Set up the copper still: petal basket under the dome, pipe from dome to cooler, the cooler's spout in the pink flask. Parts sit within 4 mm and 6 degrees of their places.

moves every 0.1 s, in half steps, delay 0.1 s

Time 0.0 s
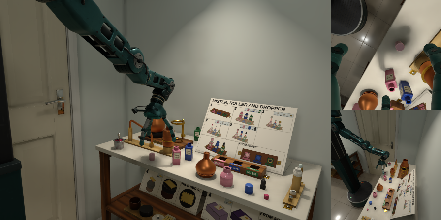C513 R488592504500600500560500580148t500416653i573542653m427542653e465509467

hold
R503506494500504500500t500506500i495497500m505497500
R507516485500510500500t500512500i490494500m510494500
R508528477500526500500t500511500i490494500m510494500
R505536471500546498500t500509500i491495500m509495500
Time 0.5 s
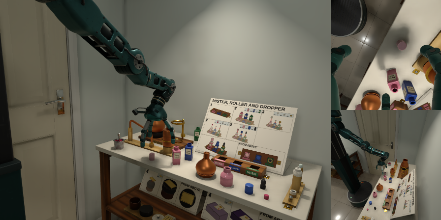C513 R488594503500600500563500578139t500422653i567539653m433539653e465510466

R503538470498560498500t500506500i491495500m509495500
R497532470498566500500t500505500i491495500m509495500
R495522472500568498500t500505500i491495500m509495500
R493512469500568498500t500507500i491495500m509495500
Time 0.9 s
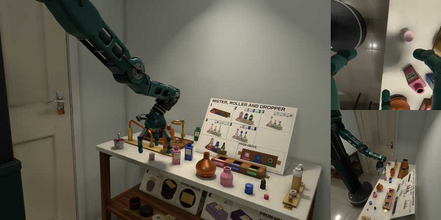C513 R489601496501600498591500541112t500433653i555532653m445532653e466518458

R493500467500568500500t500508500i491495500m509495500
R493490467500568500500t500508500i490494500m510494500
R491484469502568500500t500508500i490494500m510494500
R491480469502568500500t500508500i490494500m510494500
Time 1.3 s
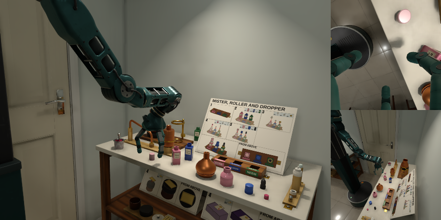C513 R487601489501600498600499492089t500442653i544525653m456525653e460531444

R491476467500568500500t500508500i490494500m510494500
R491472467500568500500t500508500i495497500m505497500
R486466465502564500500t500511500i495497500m505497500
R482460462502556500500t500512500i496498500m504498500
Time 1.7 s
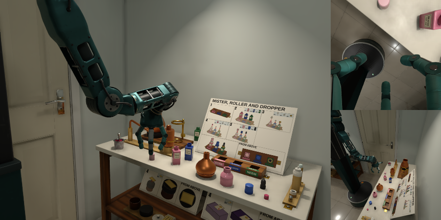C513 R485595482500600499583500445068t500452653i534520653m466520653e452540431

R482464466502540500500t500501499i497498499m503498499
R487472475500522500500t500510497i485491495m515491495
R493484487t500504500i499499500m501499500
R497494494t500510498i490494497m510494497
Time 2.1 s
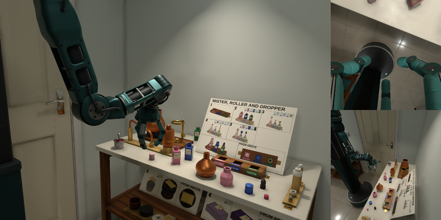C513 R481588476500600500567500426047t500463651i525515651m475515651e444544422

R500500500500500500500t500500501i506504502m494504502
hold
hold
B502500504
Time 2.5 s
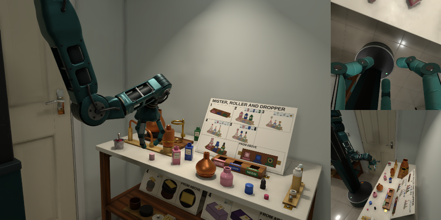C513 R481588476500600500567500426050t500465652i528516652m472516652e443544421

B509500514
B517500527
B526501541
B533502554
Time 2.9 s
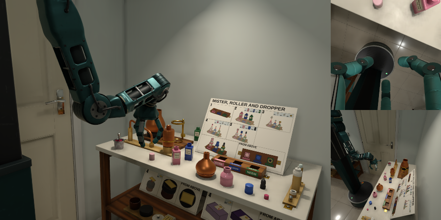C513 R479587482500600500571501429053t500465652i530517652m470517652e444544425

R501504506 B540502563
R498502504 B544503568
B547503573
B548503576
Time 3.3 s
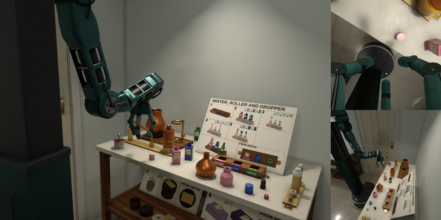C513 R470588509500600500583500444053t500465652i530517652m470517652e446544444

R498500500 B549503576
B546503573
B543503567
B537502558
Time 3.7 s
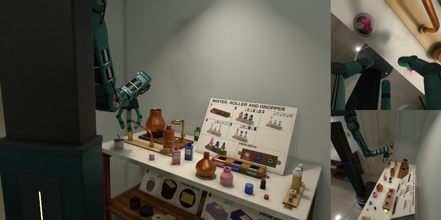C513 R453588536500600500593500464053t500465652i530517652m470517652e444544467

B531502548
B523501536
B515501522
R502498496 B506501509
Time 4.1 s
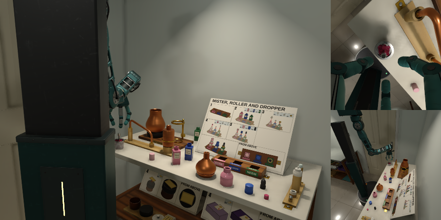C513 R440588550500600500597500476053t500465652i530517652m470517652e440544482

R504498496
hold
hold
hold
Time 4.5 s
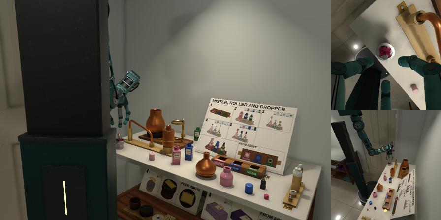C513 R440588550500600500597500477053t500465652i530517652m470517652e440544484

hold
R498518502t500502500i498499500m502499500 B500500500
R496534500t500504500i496498500m504498500
R496550498t500504500
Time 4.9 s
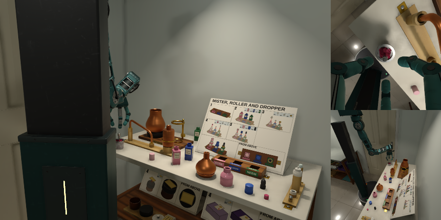C513 R440591550500600500597500477051t500466652i529517652m471517652e440544484

R498556500t500504500i496498500m504498500
R498548500t500504500i496498500m504498500
R500532502t500504500i496498500m504498500
R500516502t500504500i496498500m504498500
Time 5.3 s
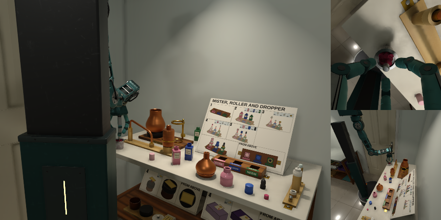C513 R439601550500600500597500477041t500471652i525514652m475514652e439544483

R500504500t500504500i496498500m504498500
Rt500504500i496498500m504498500
Rt500504500i496498500m504498500
R500500500t500504500i496498500m504498500
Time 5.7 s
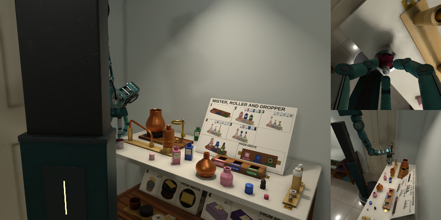C513 R439602550500600500597500477031t500476652i520512652m480512652e439544482

Rt500504500i496498500m504498500
Rt500504500i496498500m504498500
Rt500504500i496497500m504497500
Rt500504500i496497500m504497500
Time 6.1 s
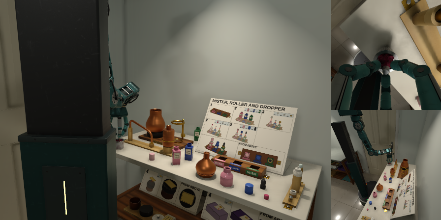C513 R439602550500600500597500477021t500481652i516509653m484509653e439544482

Rt500504500i496497500m504497500
Rt500504500i495497500m505497500
Rt500504500i495497500m505497500
Rt500501500i499499499m501499499
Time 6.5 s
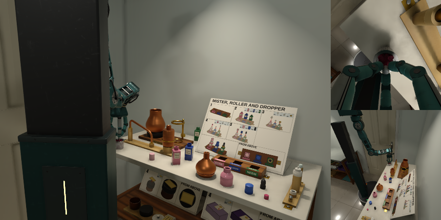C513 R439602550500600500597500477012t500485652i512507653m488507653e439544482

Rt500504498i493496496m507496496
Rt500509495i487492491m513492491
Rt500513493i483490489m517490489
Rt500512494
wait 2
R500484500
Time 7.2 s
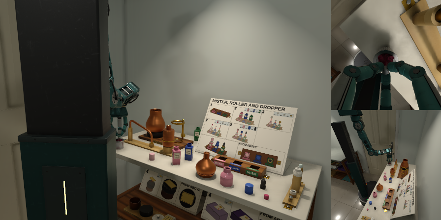C513 R439602550500600500597500477008t500487652i511506652m490506652e439544482

R502466502500502500500
R513440509500506500500
R528420513500514500500
R538410522500526500500
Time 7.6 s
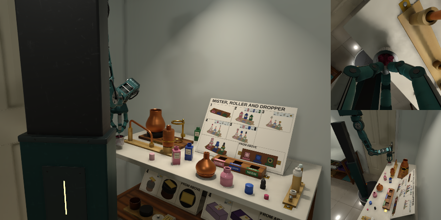C513 R440595551500600500597500475008t500487652i511506652m490506652e439544483

R547412529500536500500
R552416539500544500500
R555422545500552500500
R558428552500556498500
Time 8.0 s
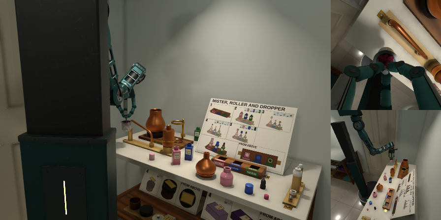C513 R450576557500600501588501452008t500487652i511506652m490506652e444542490

R560434558500558498500
R561442564502560500500
R563450568502558500500
R564456572502554498500
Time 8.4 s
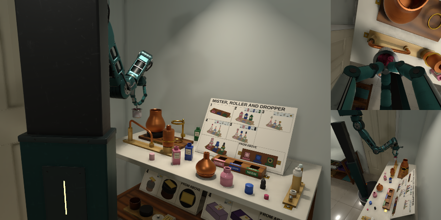C513 R462562569500600501560501420008t500487652i511506652m490506652e450536501

R564464576502550498500
R564474578502542498500
R562482576502532498500
R553492563502520498500
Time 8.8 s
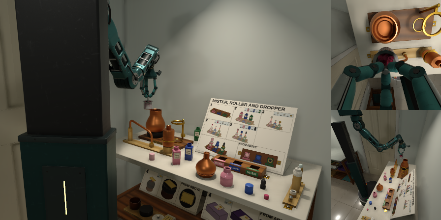C513 R476555585500600501527501404008t500487652i511506652m490506652e456526513

R541504548502510500500
R523514528
R509516511502500498500
R500512502
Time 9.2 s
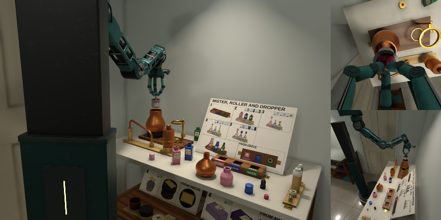C513 R485555596500600501517501401008t500487652i511506652m490506652e461518521

hold
hold
hold
R500512500
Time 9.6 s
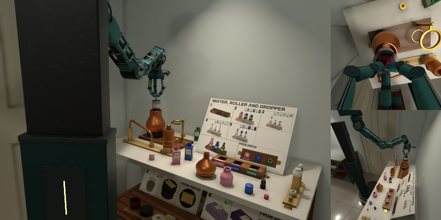C513 R485556596501600501517501402008t500487652i511506652m490506652e461518521

R500524498
R498532498
R498536498502500502500
R498540500
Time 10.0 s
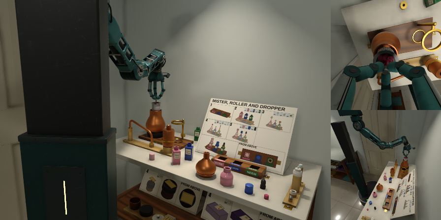C513 R485560596501600501517501402008t500487652i511506652m490506652e460519520

R500542500500500500500
R500540500
R500538500
R500532500
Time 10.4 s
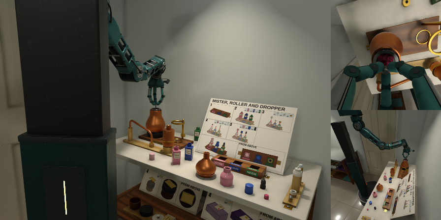C513 R485569596501600502517502402008t500487652i511506652m490506652e460521518

R500526500
R500520498
R500514498
R500508500
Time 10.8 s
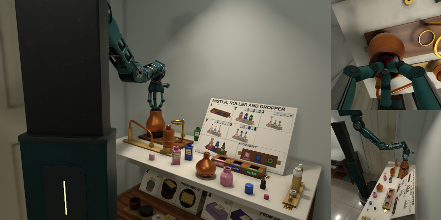C513 R485575596501600502518502402008t500487652i511506652m490506652e460521518

hold
Rt500512494i485491491m515491491
hold
Rt500509495i488493493m511493493
R500502500t500503499i496497498m504498498
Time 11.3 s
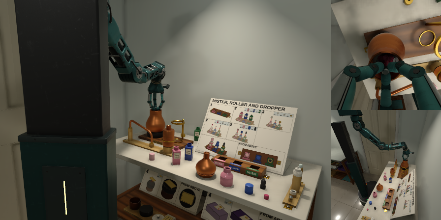C513 R485576596501600502517502402008t500487652i511506652m490506652e460522518

R500500500t500499500i501500500m499500500
Rt500499500i501501500
Rt500498500i501501500m499501500
Rt500498500i502501500m498501500
Rt500494500i506503500m494503500
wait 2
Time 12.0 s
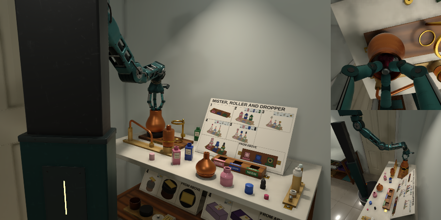C513 R485576596501600502517502402014t500484652i513508652m487507652e460522518

R500488500m497502500
R500476500t500494500i506504500m494504500
R502470496t500488500i511506500m489506500
R505470489t500486500i513507500m488507500
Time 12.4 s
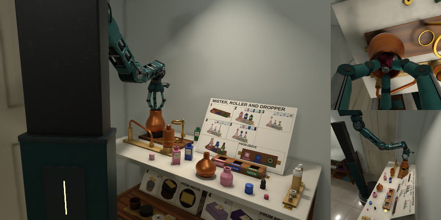C513 R485574596501600502517502402026t500479652i518510652m482511652e460522518

R513470472
R523470453m495503500
R535478430
R545488411
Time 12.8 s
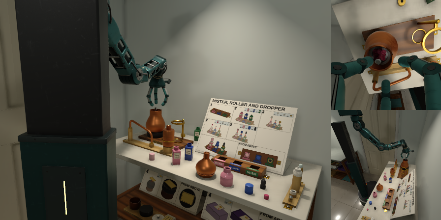C513 R488567590501600502517502402055t500464652i531518652m470518652e461524514

R548498403498502500500
R548504401
R548510401498502500500
R548512403498504500500
